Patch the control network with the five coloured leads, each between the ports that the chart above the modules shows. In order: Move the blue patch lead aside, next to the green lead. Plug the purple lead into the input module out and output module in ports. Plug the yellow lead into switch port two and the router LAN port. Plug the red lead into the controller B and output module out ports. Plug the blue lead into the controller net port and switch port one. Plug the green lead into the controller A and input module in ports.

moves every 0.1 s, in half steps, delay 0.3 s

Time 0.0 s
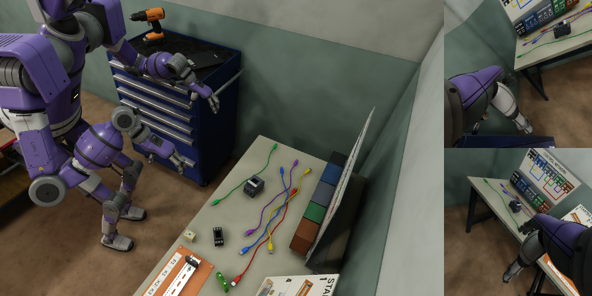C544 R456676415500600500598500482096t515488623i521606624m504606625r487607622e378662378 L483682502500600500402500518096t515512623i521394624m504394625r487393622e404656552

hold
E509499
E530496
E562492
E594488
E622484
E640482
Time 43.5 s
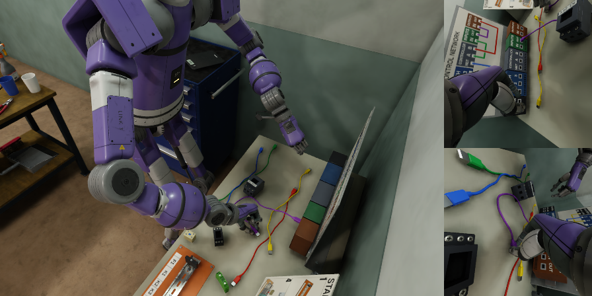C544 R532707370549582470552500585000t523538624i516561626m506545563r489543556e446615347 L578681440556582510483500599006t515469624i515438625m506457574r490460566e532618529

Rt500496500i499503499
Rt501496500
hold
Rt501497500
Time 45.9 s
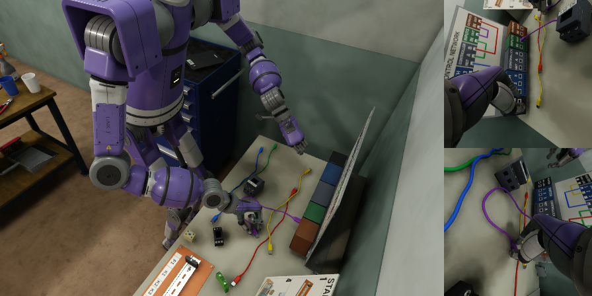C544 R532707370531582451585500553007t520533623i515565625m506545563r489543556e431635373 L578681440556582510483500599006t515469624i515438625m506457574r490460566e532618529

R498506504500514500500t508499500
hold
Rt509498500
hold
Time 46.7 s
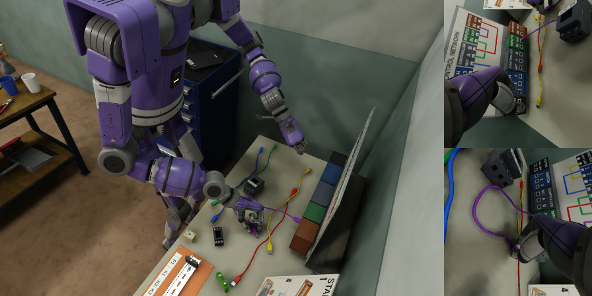C544 R531707370522581446593500537006t522534623i515565625m506545563r489543556e430640390 L578681440556582510483500599006t515469624i515438625m506457574r490460566e532618529

R496496500t504493501m500499505r500499505
R497492502t500492501m500499504
R500492500t495492501m500499507r500499505
R502494499t491498500r501499505
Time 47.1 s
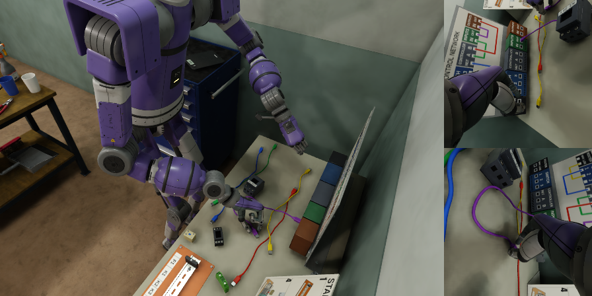C544 R531706370522581446593500537006t524534624i515565625m506545563r489543556e430640390 L578682440556582510483500599006t515469624i515438625m506457574r490460566e532618529

Rt492501500r501499505
Rt494503500m500501503
Rt497502500m500500502r500499502
R499498498t499502500i500498500m500500503
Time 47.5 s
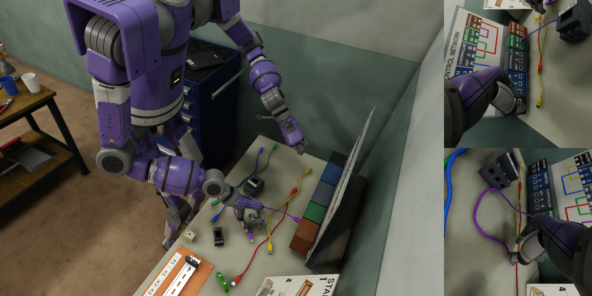C544 R531705371521582447593500537014t519526625i515566625m506543570r490541563e429640390 L578681440556582510483500599006t515469624i515438625m506457574r490460566e532618529

R499490498500504500500t500504499i501497499
R497482495500508500500t500501500i500499500
R496486490500516500500t500504499i500497499
R493494485501522502500t500508498i500493498m500501498r500500498
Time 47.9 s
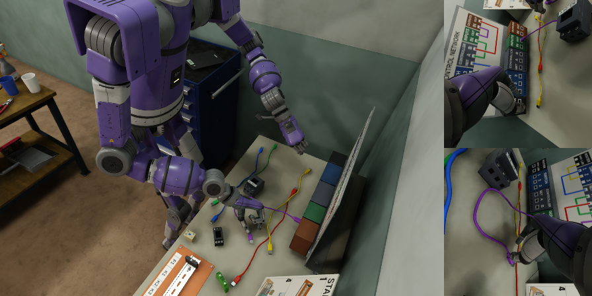C544 R531705370521582447593500537011t515528625i515566625m506543573r490540566e429640390 L578681440556582510483500599006t515469624i515438625m506457574r490460566e532618529

R490500483501526502500t499499500i499500500m500501500r500501500
R490500483500526500500r500500501e507504531
R493500488498520501500r500500501e505502516
R495500491498512501500e503502505
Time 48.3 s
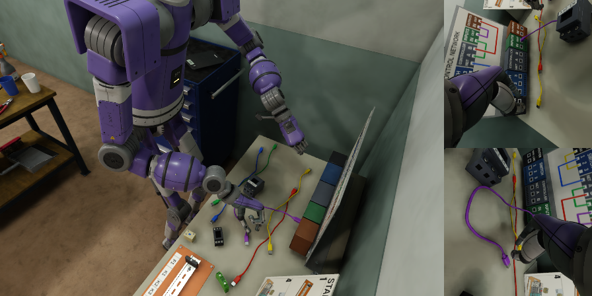C544 R530702368515582445596500526005t516533623i516562624m506543573r490540566e429641395 L578681440556582510483500599006t515469624i515438625m506457574r490460566e532618529

R498500497500506500500e502500503
Re501500502
R500500500
hold
